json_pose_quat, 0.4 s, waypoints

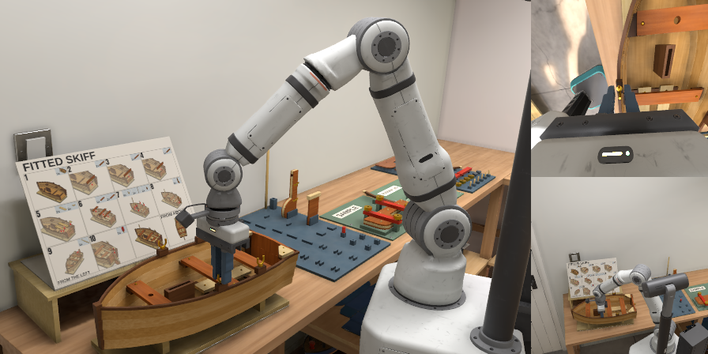R 453 228 179, 0 0 -100, 91 -41 0, 17. Camera 46 1097 698, 33 -89 -30, -93 -36 4
{"arm": {"position": [0.453, 0.228, 0.179], "rotation": [0.001, -0.840, -0.543, 0.002], "gripper": 0.017}}

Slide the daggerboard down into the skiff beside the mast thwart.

{"arm": {"position": [0.452, 0.217, 0.204], "rotation": [0.001, -0.839, -0.543, 0.002]}}
